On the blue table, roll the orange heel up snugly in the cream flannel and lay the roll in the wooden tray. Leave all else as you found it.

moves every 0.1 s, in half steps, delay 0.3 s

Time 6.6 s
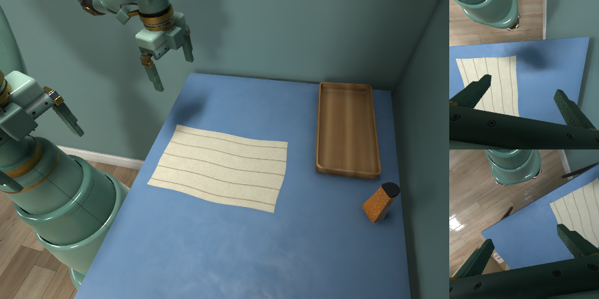C552 R418580315500600500554500584110e377519256 L455602390500600500553500585110e407571438

hold
B501501497
B503502488
R500500500 L500500500 B505504477
B508507466
B511509455
B513510445
B515512437
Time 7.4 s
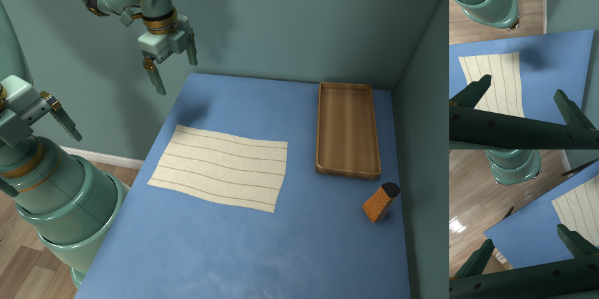C552 R418580311500600500558500581110e375519255 L459602385500600500557500582110e411571435

B517513430
B518514425
B519514422
B519514420
B519515421
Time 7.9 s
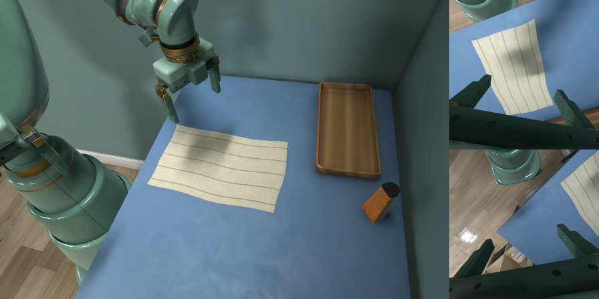C552 R415580296500600500575500566110e362519251 L471602359499600500574500567110e435571420

B519515423
B518513428
B516512434
B514511442
B512509450
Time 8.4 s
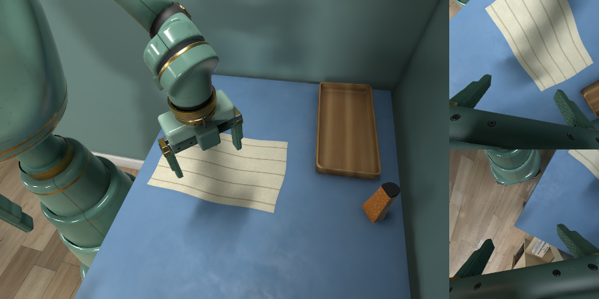C552 R407580278500600500591500542110e342519250 L479602322499600500590500543110e461571391

B509507460
B506506472
B504504484
hold
hold
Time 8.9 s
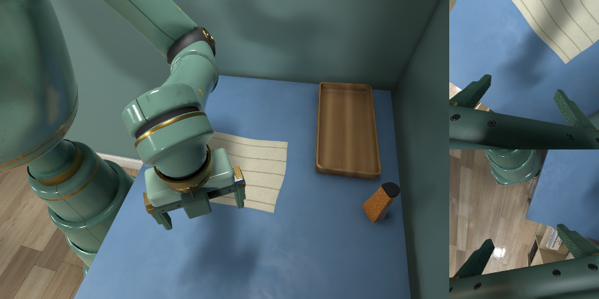C552 R398580268500600500597500524110e329519253 L477602298500600500597500525110e474571367

hold
hold
hold
L525500512494496499500e502496525
L552498527486494497500e503492551
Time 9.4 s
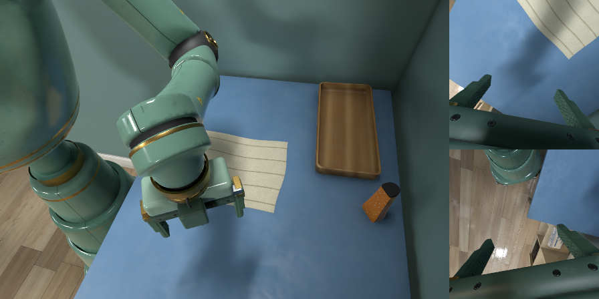C552 R397580267500600500597500523110e327519253 L477602295500600500597500523110e475571363

L575498539479492495500
L587498543478490493496
L593498546477488491500
L597498548477488491500e459506547
L597500551476488490500e460506537
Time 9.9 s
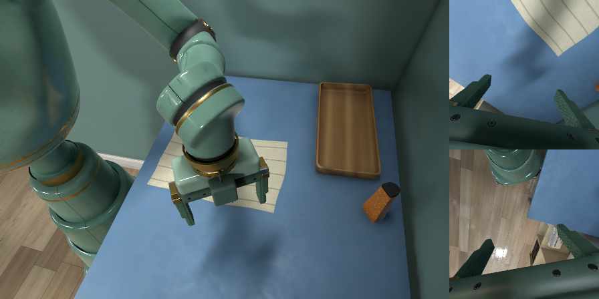C552 R398580267500600500597500523110e327519253 L489602301502599489596501528110e474570372

L596500549476488490500e469504528
L595500547476488490500e477502523
L596500546476488490496e483502514
L596500546478486488500e487502506
L596502546477486487500e493504500
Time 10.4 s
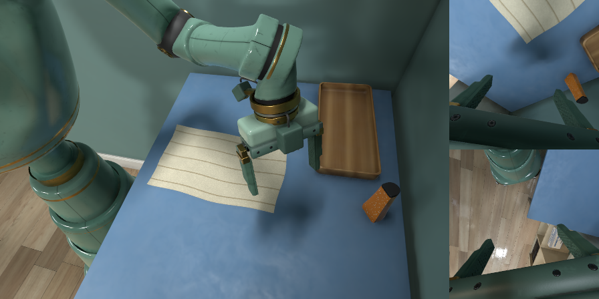C552 R398580267500600500597500523110e327519253 L515601314512594469593501538106e465571384

L598506542476486485500e497506492
L597516536474486486500e502506482
L587532518476486485500
L570548501476486485503
L544554487481488486500
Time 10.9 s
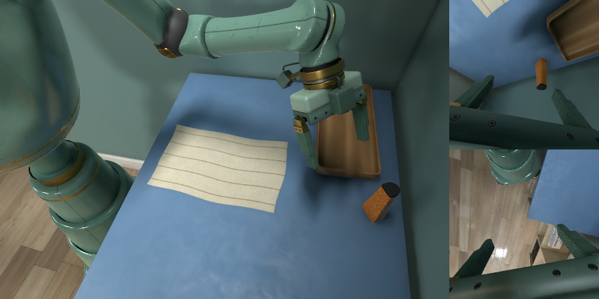C552 R398580267500600500597500523110e327519253 L541602326526583452588500548102e463572385

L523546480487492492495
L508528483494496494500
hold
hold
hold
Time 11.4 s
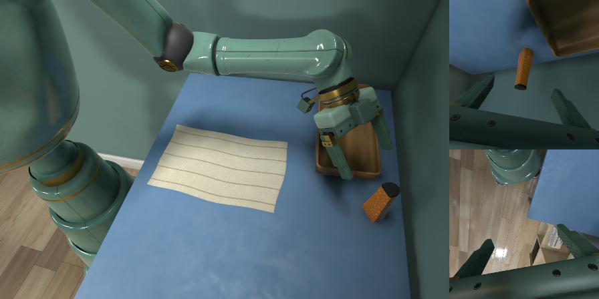C552 R398580267500600500597500523110e327519253 L555614325539571442583500556100e463574377

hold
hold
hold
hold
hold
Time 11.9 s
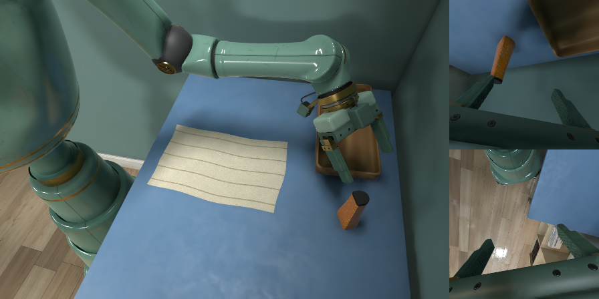C552 R398580267500600500597500523110e327519253 L555614325540571442583500556100e463575375

L480500521
L460500537e456508525
L439502517e441514516
L429506480498500501497e436518498
L433518454498500501507
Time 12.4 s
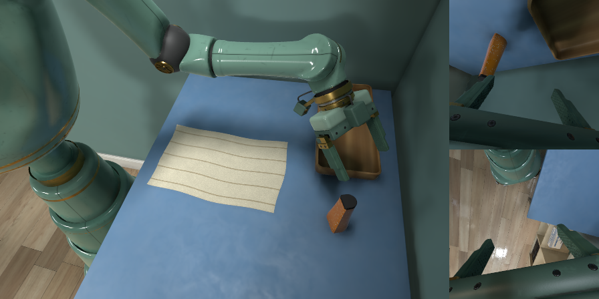C552 R398580267500600500597500523110e327519253 L552615327540571442583500556100e461575377

L448530441498500501492
L481546443
L510558450500500500485
L521556457
L523548463500500500492
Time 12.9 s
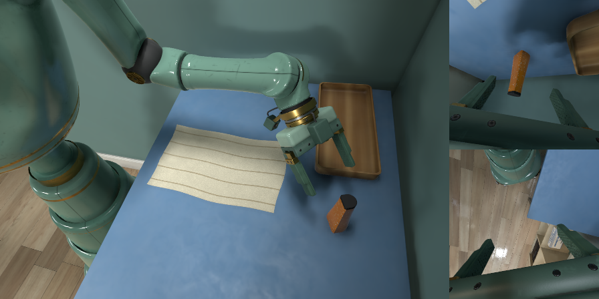C552 R397580267500600500597500523110e327519253 L537619319540570441582501557089e446579375

L522538468
L519530475
L512518485
hold
hold
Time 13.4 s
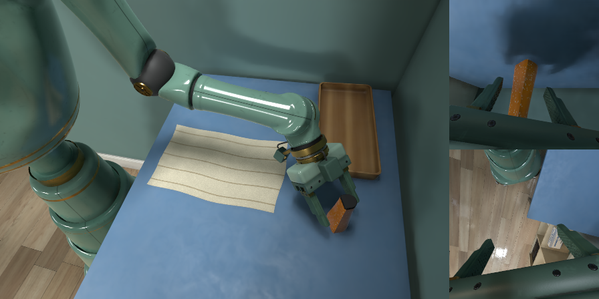C552 R398580267500600500597500523110e327519253 L542633309540570441583501556071e453579365

L499498503500500500460
L499500503500500500460
L500500500500500500460
L498500501500500500490
L498500501500500500490
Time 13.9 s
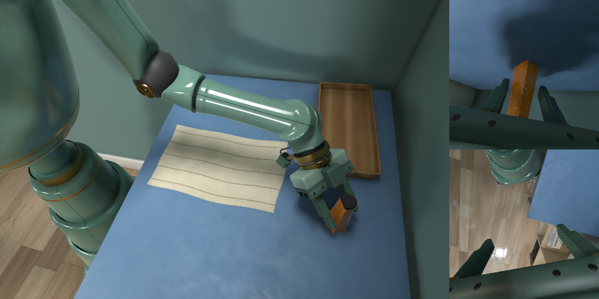C552 R398580267500600500597500523110e327519253 L543634308540570441582501557038e455579363

L500500500500500500490
Le499500491
hold
hold
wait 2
L494470509503500501500
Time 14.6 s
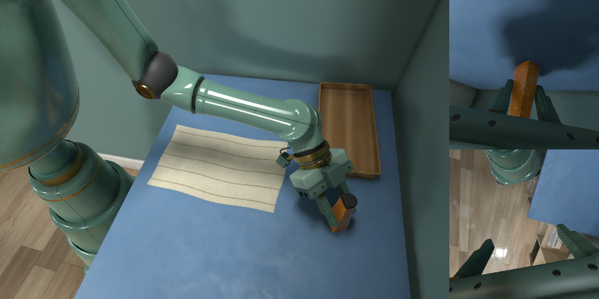C552 R398580267500600500597500523110e327519253 L543634308540570441582501557037e454579362

L485444517506502501500
L471444529513508505500
L457458533521514510500
L453474534529518512500
L453488534532518512500e502498521
L452494532532518512500
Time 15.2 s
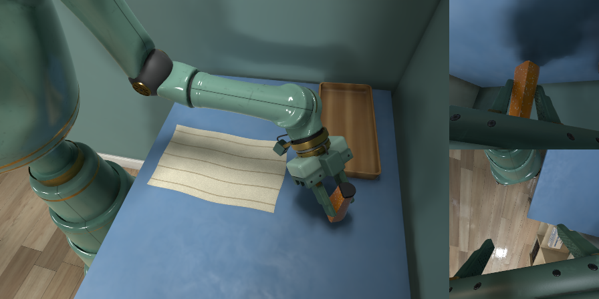C552 R398580267500600500597500523110e327519253 L540626311537574444584499555037e452579366

L450494534534518511500
L451494535534516508500
L450494534534516508500
L450496534536516507500
L450498534535516505500
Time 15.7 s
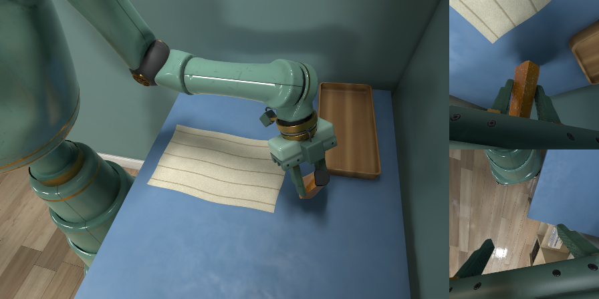C552 R398580267500600500597500523110e327519253 L527622320521590463592494540037e451579373

L450500534536516503500
L449500535536516503500
L449502535536516503500
L449504535537514501500
L449506535538514499500
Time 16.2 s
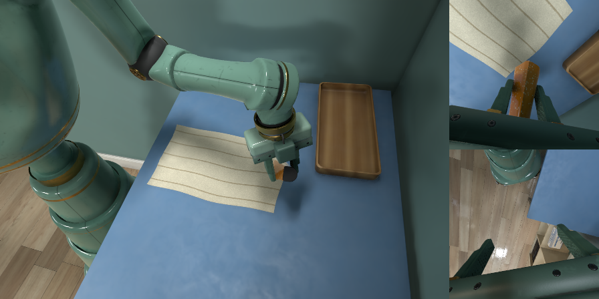C552 R398580267500600500597500523110e327519253 L514622328514599491597489523037e449578376

L449508535537514497500
L449510535535514495500
L447512536537514494500
L447514536537512494500
L449514535536512493500
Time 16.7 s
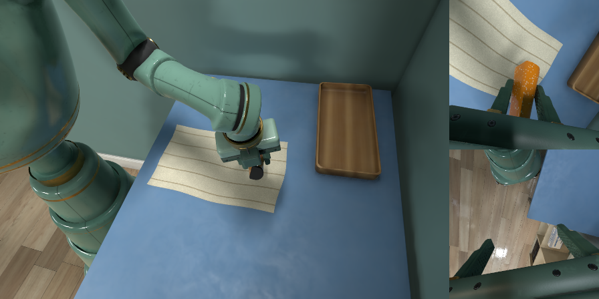C552 R398580267500600500597500523110e327519253 L500623337515597521599484506037e443579377

L449514535535512491500
L447516536534512489500
L449516535533512488500
L452514532531510489500
L459510525525508490500
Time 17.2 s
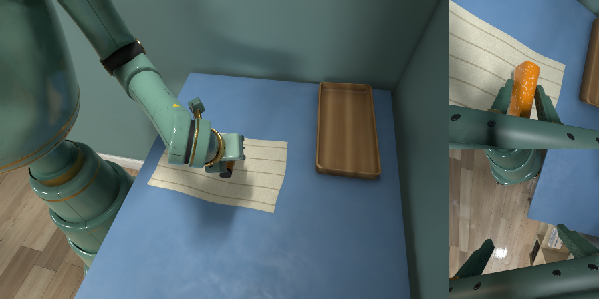C552 R398580267500600500597500523110e327519253 L486627347525583550597478488037e434579380

L471508517517506493500
L485504510509502496500
hold
hold
L502518499
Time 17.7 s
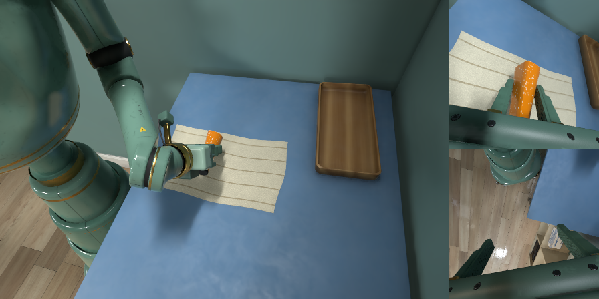C552 R398580267500600500597500523110e327519253 L475630354537566565593474473037e427577382

L502536499500502500500
L504540499
L503536501498502501515
L500520500
L498500497
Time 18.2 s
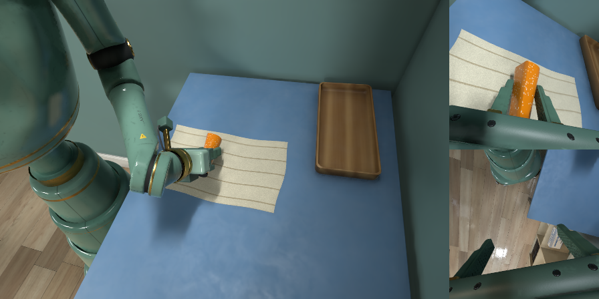C552 R397580267500600500597500523110e327519253 L474635354538564567593474472037e429578382

L489486483
L479470468
L469460465492502506500
L465462477485506513494e479492519
L470476498479506519500e497484546
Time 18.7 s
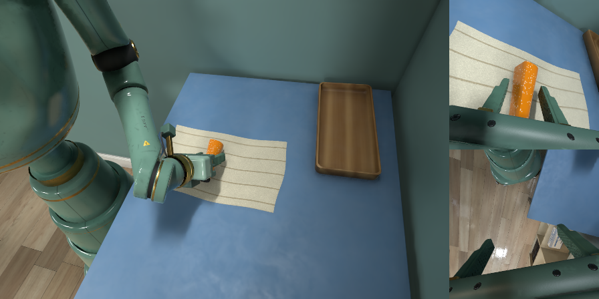C552 R398580267500600500597500523110e327519253 L474638353538565566592475472052e430578380

L477490513476506521497
L479496519474506522500
L478496522474504522497
L480496521475504524500
L480498521475504524497
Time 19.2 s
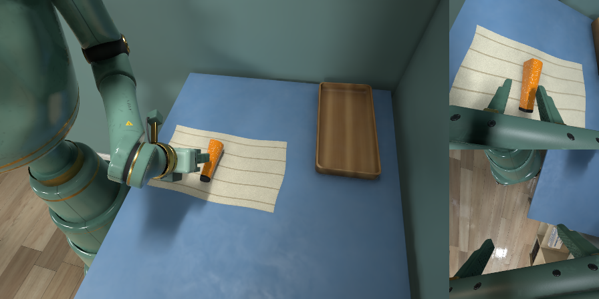C552 R398580267500600500597500523110e327519253 L466630349532578554594482471043e425576386

L482498520474502522500
L482496517477500520500
L486496512482500517500
L490498509488500511500
L494500506494500506500
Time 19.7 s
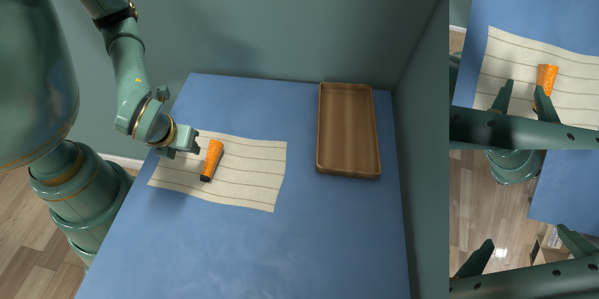C552 R398580267500600500597500523110e327519253 L461629354516593532595494470037e430566404

L499500503498500501503
L501500502500500500500
L500498500500500500496
hold
L500500500
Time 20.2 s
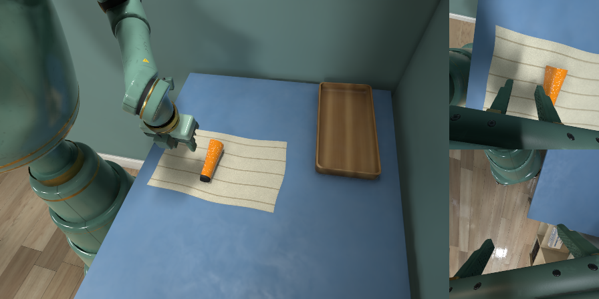C552 R398580267500600500597500523110e327519253 L458629356507597523596500471040e433561410

hold
hold
hold
L475504510489500502500
L449510517478500503497
L427518525471500503507
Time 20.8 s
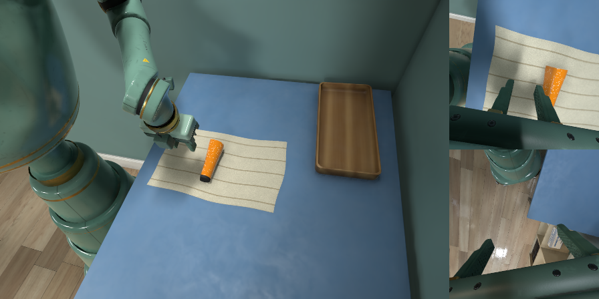C552 R398580267500600500597500523110e327519253 L459629356507597523596500471036e433561410

L422528524467502505500
L442544517476502504500
L470556508488500503500
L488550503494500502500
L497532502
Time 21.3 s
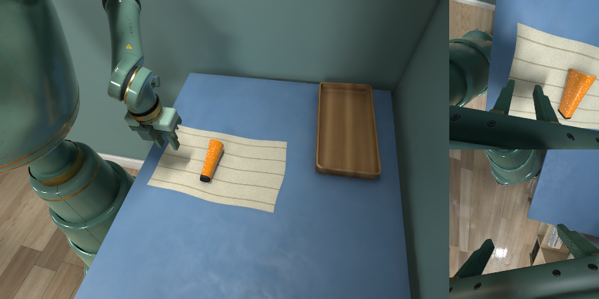C552 R397580267500600500597500523110e327519253 L445633360505600505596497471033e431548422

L500514500
L500510500
hold
hold
L500508500
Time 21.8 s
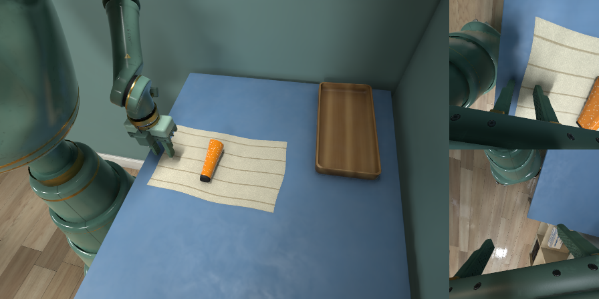C552 R397580267500600500597500523110e327519253 L441642361504600499596496471033e432548422

L500504500
L506504498
L512504497499500498482
L520504494
L520504494499500498492
L515504497499500496492
hold
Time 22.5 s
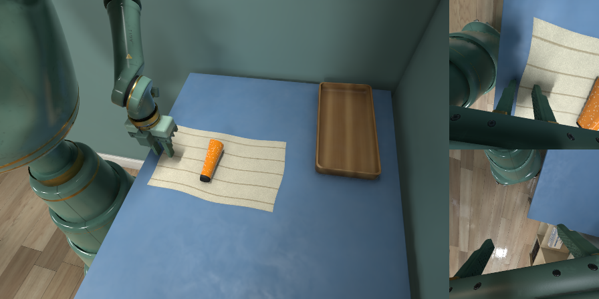C552 R397580267500600500597500523110e327519253 L442642361504600499596496471016e433548422

L503502501500500500495
L503500501502500503500
L504496499504500509500
L504490499504500517500
L506486498507500524500
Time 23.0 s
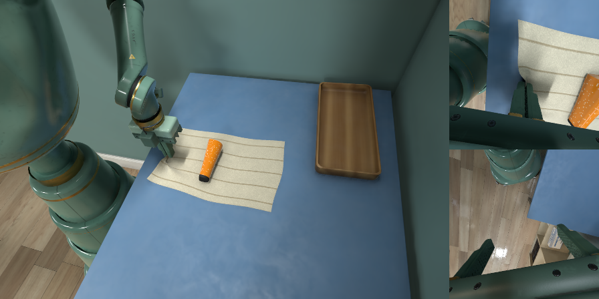C552 R397580267500600500597500523110e327519253 L445642360505600498595494471002e434549422

L506482498510500529500
L509480496511500534500
L514476495512500535500
L523472492512500535500
L532468490512500535500
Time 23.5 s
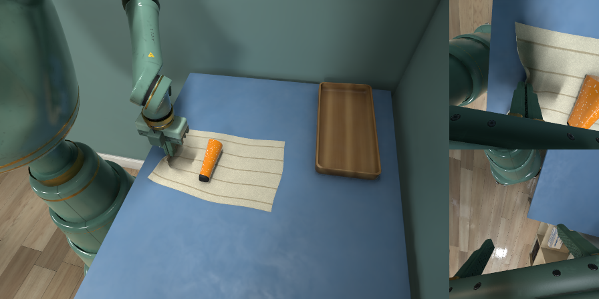C552 R398580267500600500597500523110e327519253 L446639360489599503595512471002e443550420

L540466488512500535500
L546464486512500535500
L557464481511500534500e582488454
L566466480508500530500
L571474476506500523500
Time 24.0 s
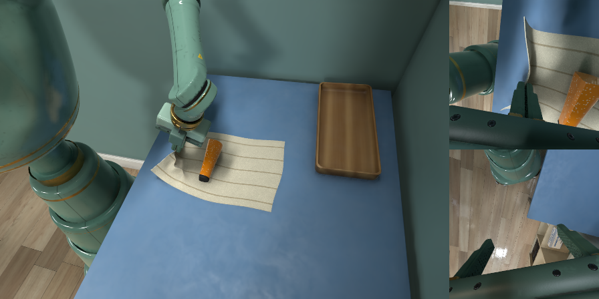C552 R398580267500600500597500523110e327519253 L453632358459590513586543474002e466549414

L573486475504500517500
L573498475502500511500
L569508477502500506500
L564518481500500500500e518520454
L558528483499500496500e505526461
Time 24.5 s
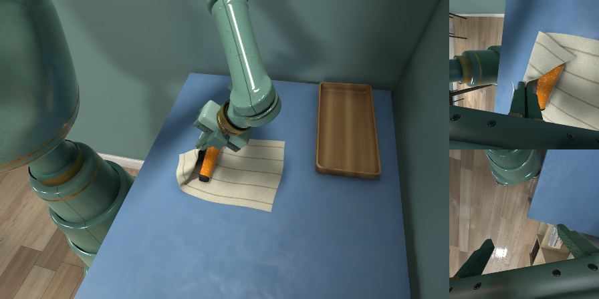C552 R398580267500600500597500523110e327519253 L471625352438576519573564477002e485546401

L544540487499500491500
L532546490497500488500
L517548496495500486500
L506542498497500485514
L502526499498502489509
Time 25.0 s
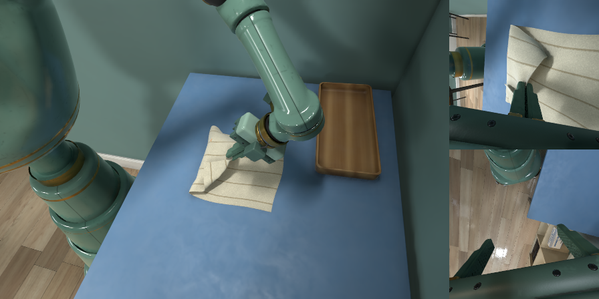C552 R398580267500600500597500523110e327519253 L487631347438576518573565478002e489551389

L506506498498500494512
L514482495497500488500
L523464494494500480504
L521456495491500472500
L517454496490500468511e492468553
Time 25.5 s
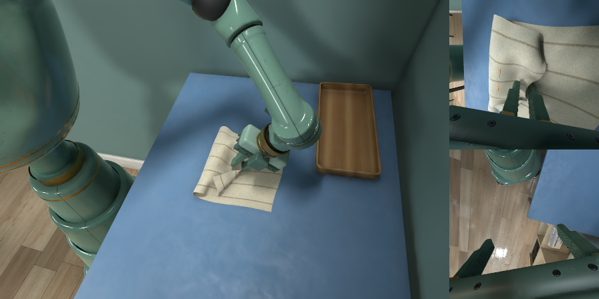C552 R398580267500600500597500523110e327519253 L490639346445582517578558476016e486555387

L509458496490500468500
L503464498490500471503
L500472500492500477500
L501480502494500484500
L501490502497500492500
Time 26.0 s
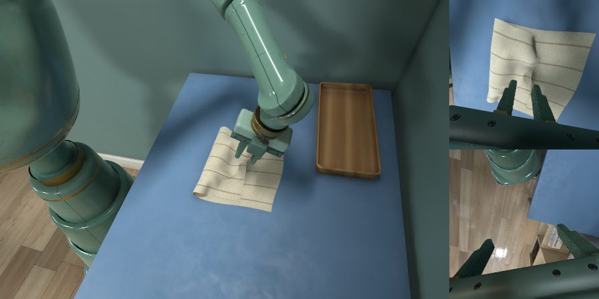C552 R398580267500600500597500523110e327519253 L495628345467594510590534472027e486547399

hold
hold
L528512491497500492504
L557526481496500483503
L577538475494500480500
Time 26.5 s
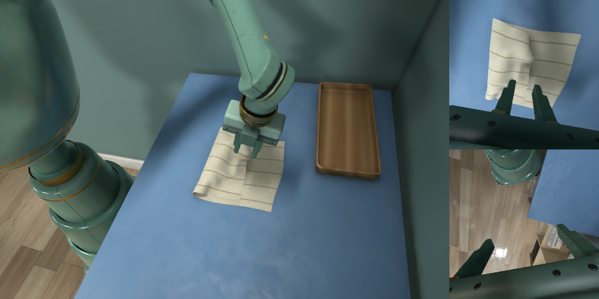C552 R398580267500600500597500523110e327519253 L495624345480598506593521471030e483544405

L581546474494500480500
L558556483497500485500e490542463
L529560490498500489500
L508550497
L502534499
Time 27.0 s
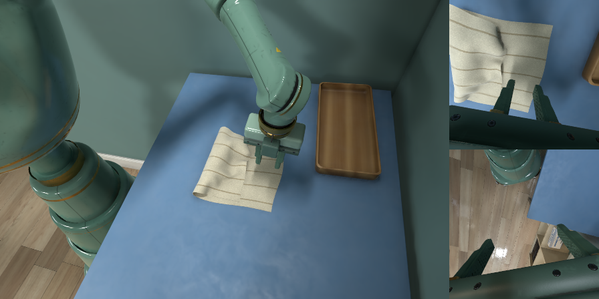C552 R398580267500600500597500523110e327519253 L510632340492600502595508471033e484550398

L500518500
hold
hold
hold
L492506503
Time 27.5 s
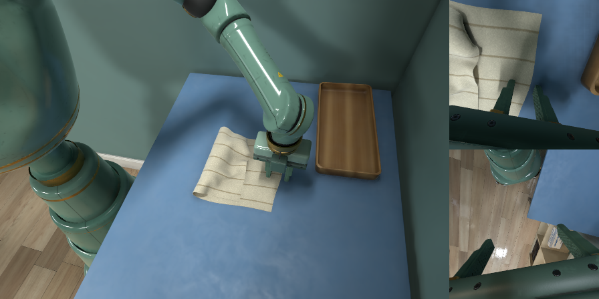C552 R397580267500600500597500523110e327519253 L514642339497600501595504470032e481557393

L486506505500500500483
L480506506499500503500
L478506507501500504470
L487506506
L493506504502500503500
L495504503501500502500
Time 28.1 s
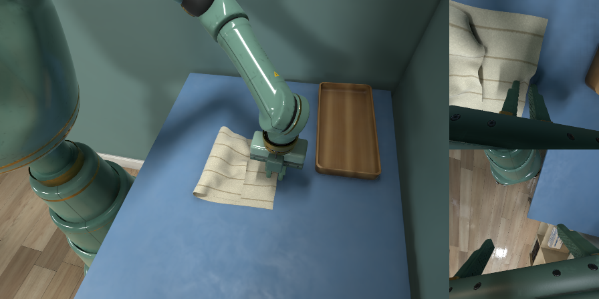C552 R397580267500600500597500523110e327519253 L512642339496600501595504470015e480556394

L495502503501500497500
L493496504498500489500
L492492503495500482500
L492486503492500474500
L494480502489500469500
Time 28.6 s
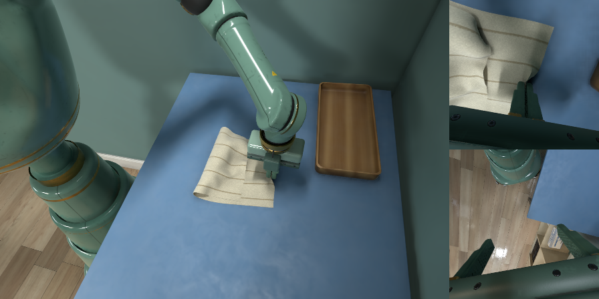C552 R398580267500600500597500523110e327519253 L510642340496600501595504471002e480556395

L491478504488500465500
L486476505487500463500
L480474506487500463500
L475472510490500463500
L463470513490500463500
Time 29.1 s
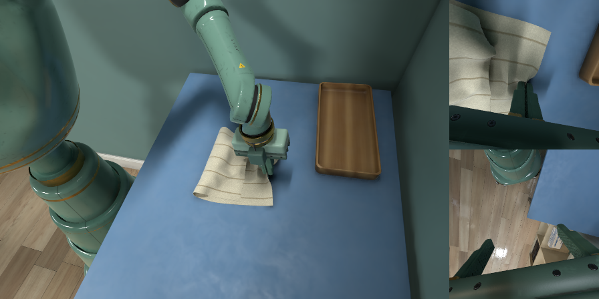C552 R398580267500600500597500523110e327519253 L508638341520598494594479471002e470556404

L448470516488500465500
L428472522491500472500
L412476528
L400480531502500503500
L394484533505500518500
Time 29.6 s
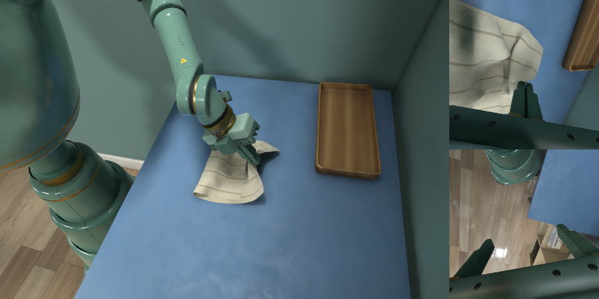C552 R398580267500600500597500523110e327519253 L500631343550585484582448475002e448557414

L395496534510500529500
L399510532512500535500
L403524532512500535500
L408532531511500534500
L420540525508500530500
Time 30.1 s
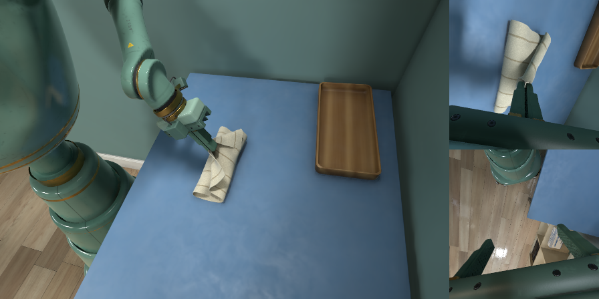C552 R398580267500600500597500523110e327519253 L474626351545588486584453474002e429549422

L436548519507500524500
L458548514505500518500
L476542507505500514514
L488526503504500509509
L492504503
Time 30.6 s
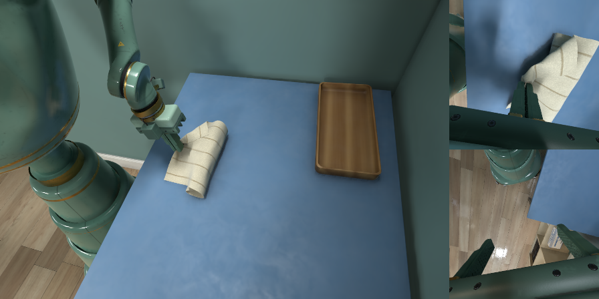C552 R397580267500600500597500523110e327519253 L452634358520598494594479472002e426546423

L495472503500500500507
L501450502500500500529
L530446494501500502500
L562454485501500502521
L582466479501500504500
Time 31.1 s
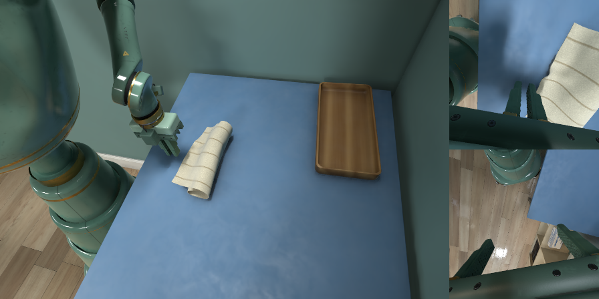C552 R398580267500600500597500523110e327519253 L448638359514599496595486471016e427548422

L588476477501500504511
L574482481
L556488486501500502500
L530492492
hold
